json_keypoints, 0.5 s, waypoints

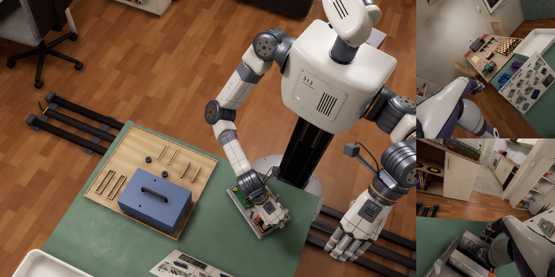R 386 92 94, -20 12 -97, 26 96 7, 9, tips 19 34 124, 24 59 125, 5 57 124, -10 43 56, -22 42 50. L 522 259 602, 0 0 -100, -100 0 0, 96, tips 15 12 123, 21 -106 124, 4 -106 125, -13 -107 122, -28 -104 102. Base. Camera 954 171 1487, -42 -30 -86, -62 79 3
{"right": {"points": [409.4, 77.2, 210.9, 382.1, 77.9, 93.2, 389.6, 105.4, 95.1], "thumb": [18.6, 34.1, 123.9], "index": [23.7, 58.6, 125.1], "middle": [5.1, 56.7, 123.9], "ring": [-10.0, 43.0, 56.1], "little": [-21.9, 41.9, 50.5]}, "left": {"points": [522.3, 259.3, 722.5, 464.3, 259.2, 602.5, 580.3, 259.3, 602.5], "thumb": [15.1, 12.0, 123.1], "index": [21.1, -105.7, 124.2], "middle": [4.0, -106.2, 125.3], "ring": [-12.5, -106.9, 121.5], "little": [-28.1, -104.4, 102.2]}, "base": [0.0, 0.0, 0.000]}

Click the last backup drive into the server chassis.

{"right": {"points": [415.4, 75.0, 202.5, 385.5, 81.2, 86.0, 390.8, 100.4, 87.4], "thumb": [19.7, 66.1, 108.9], "index": [20.7, 42.4, 118.3], "middle": [5.0, 42.5, 116.4], "ring": [-10.1, 43.2, 56.0], "little": [-21.6, 41.9, 50.4]}, "left": {"points": [522.1, 259.3, 722.5, 464.1, 259.3, 602.5, 580.1, 259.4, 602.5]}, "base": [-0.1, 0.1, 0.000]}
